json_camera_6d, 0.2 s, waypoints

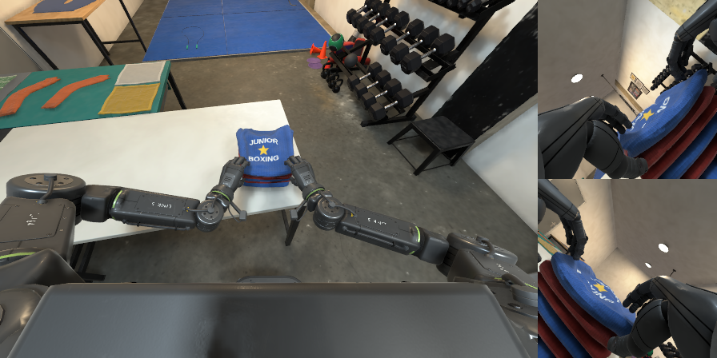R 70 -27 606, -26 -17 95, -26 -94 -24, 43, tips 12 12 105, 18 67 105, 4 68 105, -11 68 102, -23 69 92. L -80 -24 604, 23 -18 96, -23 95 23, 44, tips 13 -11 104, 17 -67 106, 3 -68 106, -11 -68 102, -23 -69 92. Base. Head 0 57. Camera 621, 0 -55 -84
{"right": {"position": [0.070, -0.027, 0.606], "rotation": [-0.931, 0.308, -0.196, -0.260, -0.936, -0.235], "gripper": 0.043, "thumb": [0.012, 0.012, 0.105], "index": [0.018, 0.067, 0.105], "middle": [0.004, 0.068, 0.105], "ring": [-0.011, 0.068, 0.102], "little": [-0.023, 0.069, 0.092]}, "left": {"position": [-0.080, -0.024, 0.604], "rotation": [0.947, 0.270, -0.173, -0.229, 0.947, 0.228], "gripper": 0.044, "thumb": [0.013, -0.011, 0.104], "index": [0.017, -0.067, 0.106], "middle": [0.003, -0.068, 0.106], "ring": [-0.011, -0.068, 0.102], "little": [-0.023, -0.069, 0.092]}, "base": [0.000, 0.000, 0.000], "head": [-0.001, 0.990]}

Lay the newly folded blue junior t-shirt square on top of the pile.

{"right": {"position": [0.071, -0.020, 0.600], "rotation": [-0.931, 0.308, -0.196, -0.260, -0.936, -0.235], "gripper": 0.043, "thumb": [0.012, 0.011, 0.105], "index": [0.017, 0.068, 0.105], "middle": [0.004, 0.068, 0.105], "ring": [-0.011, 0.068, 0.102], "little": [-0.023, 0.070, 0.092]}, "left": {"position": [-0.079, -0.017, 0.598], "rotation": [0.947, 0.271, -0.173, -0.229, 0.946, 0.228], "gripper": 0.044, "thumb": [0.013, -0.011, 0.104], "index": [0.017, -0.067, 0.106], "middle": [0.003, -0.068, 0.106], "ring": [-0.010, -0.069, 0.102], "little": [-0.023, -0.070, 0.092]}, "base": [0.000, 0.000, 0.000], "head": [-0.002, 0.990]}
